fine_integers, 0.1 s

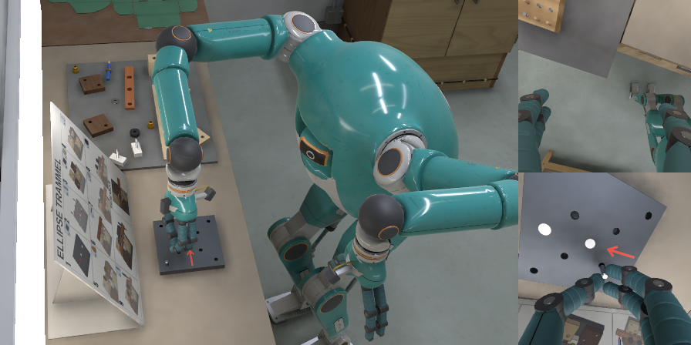R 540 92 46, 15 20 -97, -16 97 17, 0, tips 0 -9 145, 12 9 147, -12 5 145. L 353 463 238, 0 0 -100, 0 -100 0, 126, tips 0 75 145, 12 -74 147, -12 -74 147. Base. Camera 929 986 1339, -37 -57 -73, -89 46 9
54001,9228,4595,-2191,29579,2796,0,0,-887,14485,1151,917,14661,-1151,488,14543,35284,46289,23816,-31406,-6,-9,12610,0,7512,14546,1152,-7405,14655,-1152,-7405,14655,0,0,0

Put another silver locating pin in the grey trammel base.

54000,9228,4395,-2191,29580,2797,0,0,-530,14340,1152,427,14466,-1152,477,14545,35284,46282,23812,-31410,-3,-7,12610,0,7512,14546,1152,-7405,14655,-1151,-7405,14655,-9,-10,-1
